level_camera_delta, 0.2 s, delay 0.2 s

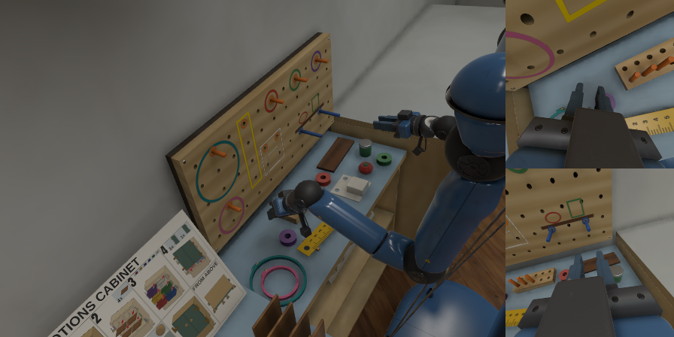R 307 787 1104, -71 23 67, 69 1 73, 25. L -78 888 832, -47 76 45, 88 32 36, 25. Base. Camera 1016, -11 64 76, 99 17 0

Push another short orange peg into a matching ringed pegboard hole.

R500500500 L527511548474460457500 B500500500
